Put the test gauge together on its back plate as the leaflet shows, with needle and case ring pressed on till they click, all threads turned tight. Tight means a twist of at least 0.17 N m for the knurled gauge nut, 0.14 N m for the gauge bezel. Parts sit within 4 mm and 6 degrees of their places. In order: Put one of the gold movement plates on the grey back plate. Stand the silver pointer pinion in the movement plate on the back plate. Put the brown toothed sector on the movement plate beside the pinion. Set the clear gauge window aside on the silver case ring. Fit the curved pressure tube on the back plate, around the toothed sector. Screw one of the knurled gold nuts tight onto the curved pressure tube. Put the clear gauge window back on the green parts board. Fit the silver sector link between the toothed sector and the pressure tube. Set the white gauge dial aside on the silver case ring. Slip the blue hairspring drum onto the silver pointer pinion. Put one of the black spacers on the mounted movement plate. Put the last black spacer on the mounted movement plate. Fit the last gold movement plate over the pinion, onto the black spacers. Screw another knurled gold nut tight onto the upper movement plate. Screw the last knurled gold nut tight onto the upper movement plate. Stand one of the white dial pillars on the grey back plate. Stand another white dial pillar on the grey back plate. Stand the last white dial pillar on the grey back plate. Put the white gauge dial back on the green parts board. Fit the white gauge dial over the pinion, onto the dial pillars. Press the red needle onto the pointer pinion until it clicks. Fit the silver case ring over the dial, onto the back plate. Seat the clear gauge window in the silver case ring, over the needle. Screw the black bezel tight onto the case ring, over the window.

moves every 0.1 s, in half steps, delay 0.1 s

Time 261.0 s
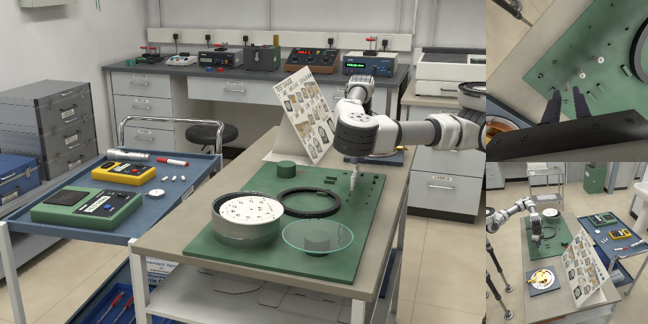C520 R586639625501600499423500436023e565589538

R501538498
R500526500
R502512501
hold
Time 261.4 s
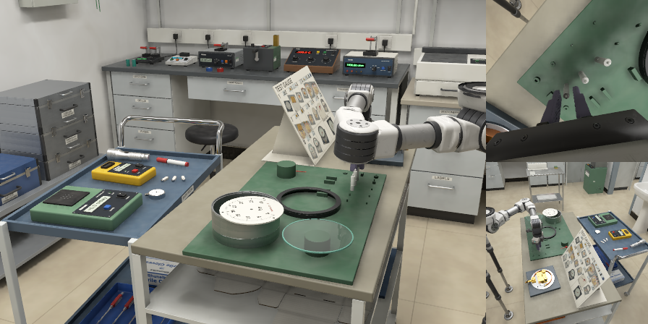C520 R586645625501600500423501436023e565592537

hold
R498500499500500500477
hold
R500500500
hold
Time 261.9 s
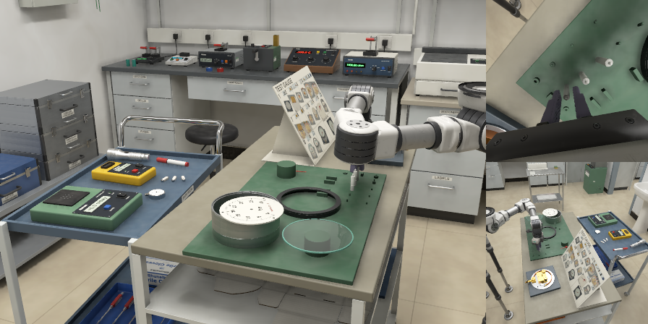C520 R586646625501600500423501436023e565593537

hold
hold
R500498500
R500482500
R499462502
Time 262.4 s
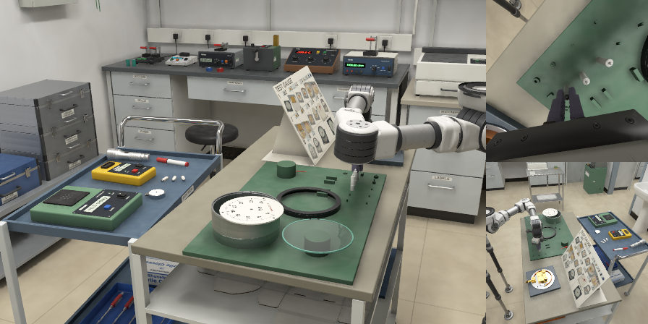C520 R586646625501600500423501436010e565592537

R502442505500498500500
R509432515500494500500
R524440541498482499500
R538458569498470499500
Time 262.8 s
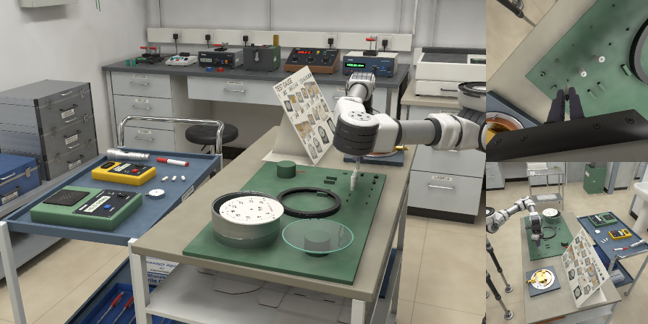C520 R587635626501600500425501434010e565587539

R548476586500464500500e484466608
R551486589502462501500e489472606
R553492590502462501500e497474610
R553492590500462500500
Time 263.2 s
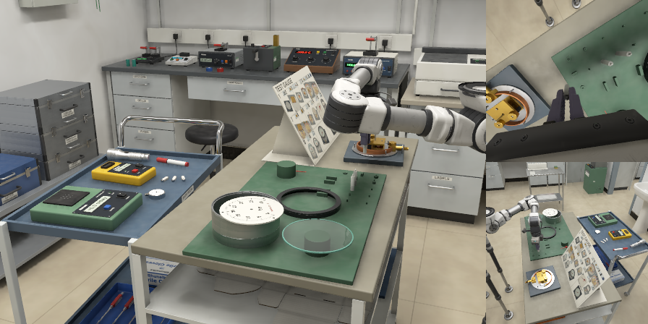C520 R596629642501600499442500418010e562579559

R553492590500462500500
R551490589502462501500
R551490589502462501500
R551490589502460501500
